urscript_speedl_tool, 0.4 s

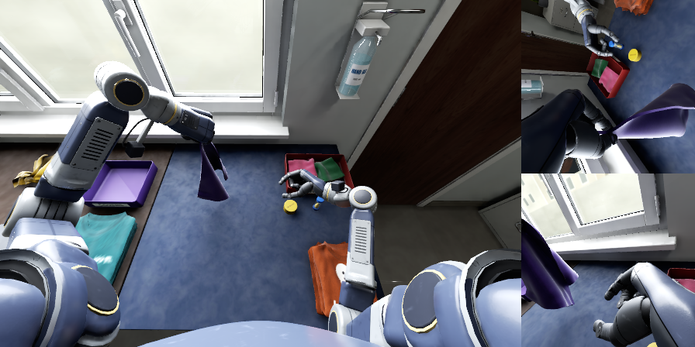R 80 544 326, -84 54 -8, -15 -10 98, 19, tips 15 23 124, 15 71 126, 6 43 74, -10 40 66, -21 39 60. L -171 388 394, -18 85 49, -97 -25 7, 0, tips 15 -43 124, 16 -54 126, 6 -45 63, -10 -43 56, -22 -42 51. Base. Head 0 54. Camera 755, 0 81 58, 100 0 0

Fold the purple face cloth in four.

speedl(in_tool([0.000, 0.000, 0.000, 0.00, 0.00, 0.00]), a=5) # right
rq_move(203) # right
set_thumb([0.000, 0.000, 0.000]) # right
set_index([0.000, 0.000, 0.000]) # right
set_middle([0.000, 0.000, 0.000]) # right
set_ring([0.000, 0.000, 0.000]) # right
set_little([0.000, 0.000, 0.000]) # right
speedl(in_tool([0.000, 0.000, 0.000, 0.00, 0.00, 0.00]), a=5) # left
rq_move(254) # left
set_thumb([0.000, 0.000, 0.000]) # left
set_index([0.000, 0.000, 0.000]) # left
set_middle([0.000, 0.000, 0.000]) # left
set_ring([0.000, 0.000, 0.000]) # left
set_little([0.000, 0.000, 0.000]) # left
set_base([0.000, 0.000, 0.000])
set_head([0.00, 0.00])
